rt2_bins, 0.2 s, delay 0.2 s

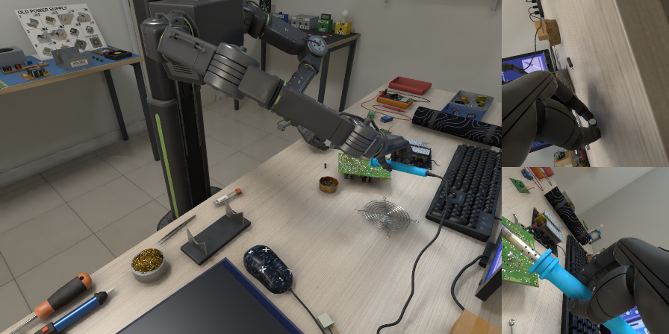R 704 -117 119, 39 26 -88, 30 87 39, 16, tips 13 23 104, 18 51 106, 3 51 106, -10 50 103, -23 47 92. L 478 68 10, 70 38 -60, -48 88 0, 2, tips 13 -29 105, 13 -52 106, 6 -36 62, -8 -34 55, -18 -33 49. Base. Camera 689 -849 553, -39 72 -57, 88 48 -1

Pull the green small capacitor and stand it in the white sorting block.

0 128 128 128 128 128 128 253 128 128 128 128 128 128 128 128 128 128 128 128 128 128 128 128 128 128 128 128 128 255 128 127 127 128 129 127 128 128 127 128 128 127 128 128 128 128 128 128
